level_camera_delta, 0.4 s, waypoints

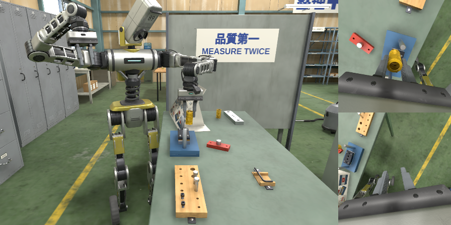R -338 70 907, 18 96 -24, -80 0 -60, 32. L 96 314 967, 0 100 0, -100 0 -3, 31. Base. Camera 509, 0 30 95, 100 0 0

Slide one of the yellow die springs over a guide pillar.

R500500500 L477502478500503500469 B500500500
